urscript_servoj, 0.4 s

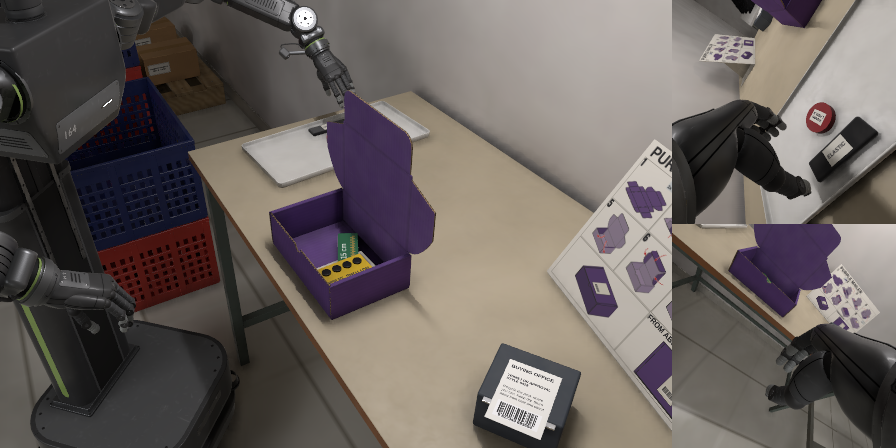R joints 53 108 -75 127 113 -29 -37, 359 -360 149, 7 5 -100, 76 64 9, 26, tips 13 20 104, 18 59 106, 4 58 105, -11 59 102, -23 61 92. L joints 59 93 -83 84 136 -39 -86, 434 539 90, 20 14 -97, -70 71 -4, 67, tips 12 1 104, 18 -79 105, 3 -79 105, -11 -80 103, -23 -80 90. Torso joints 720. Base. Camera 882 -871 802, -25 76 -60, 96 29 -3
servoj([0.9295, 1.8936, -1.3022, 2.2214, 1.9656, -0.5120, -0.6522]) # right
rq_move(172) # right
set_thumb([0.013, 0.020, 0.104]) # right
set_index([0.018, 0.059, 0.106]) # right
set_middle([0.004, 0.058, 0.105]) # right
set_ring([-0.011, 0.059, 0.102]) # right
set_little([-0.023, 0.061, 0.092]) # right
servoj([1.0260, 1.6307, -1.4537, 1.4726, 2.3720, -0.6770, -1.5095]) # left
rq_move(43) # left
set_thumb([0.012, 0.001, 0.104]) # left
set_index([0.018, -0.079, 0.105]) # left
set_middle([0.003, -0.079, 0.105]) # left
set_ring([-0.011, -0.080, 0.103]) # left
set_little([-0.023, -0.080, 0.090]) # left
set_torso([0.720])
set_base([0.000, 0.000, 0.0000])

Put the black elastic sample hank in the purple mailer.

servoj([0.9290, 1.8927, -1.3010, 2.2214, 1.9638, -0.5124, -0.6499]) # right
rq_move(173) # right
set_index([0.018, 0.059, 0.105]) # right
set_little([-0.023, 0.060, 0.092]) # right
servoj([0.9791, 1.5641, -1.5058, 1.3934, 2.4831, -0.6122, -1.6272]) # left
rq_move(73) # left
set_thumb([0.013, -0.005, 0.104]) # left
set_index([0.018, -0.073, 0.105]) # left
set_middle([0.003, -0.074, 0.105]) # left
set_ring([-0.011, -0.073, 0.103]) # left
set_little([-0.023, -0.076, 0.092]) # left
set_base([0.000, 0.000, -0.0003])
